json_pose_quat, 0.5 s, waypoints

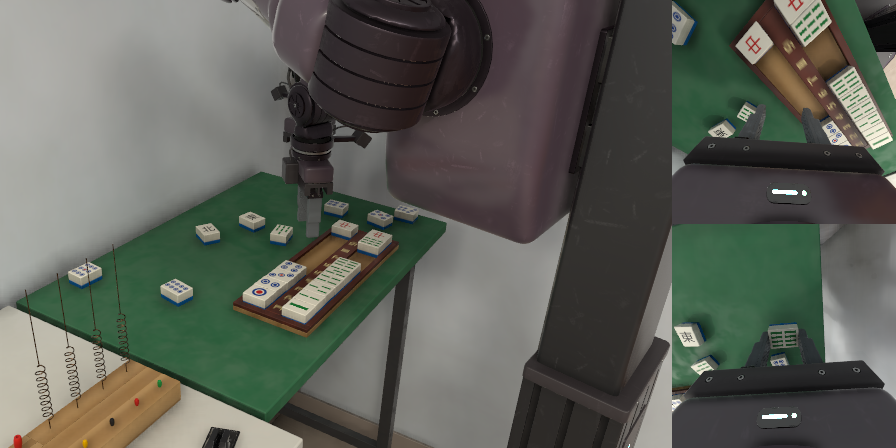R 563 -286 59, 0 0 -100, 6 -100 0, 39. L 411 -108 64, 0 0 -100, -81 58 0, 52. Base. Camera -237 686 568, 53 -72 -44, -78 -62 6
{"right": {"position": [0.563, -0.286, 0.059], "rotation": [0.001, -1.000, -0.028, 0.000], "gripper": 0.039}, "left": {"position": [0.411, -0.108, 0.064], "rotation": [0.000, -0.457, 0.889, 0.001], "gripper": 0.052}, "base": [0.000, 0.000, 0.000]}

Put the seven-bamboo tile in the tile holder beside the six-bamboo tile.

{"right": {"position": [0.562, -0.286, 0.060], "rotation": [0.001, -1.000, -0.028, -0.001], "gripper": 0.030}, "left": {"position": [0.476, -0.118, 0.041], "rotation": [0.001, -0.200, 0.980, 0.002]}}
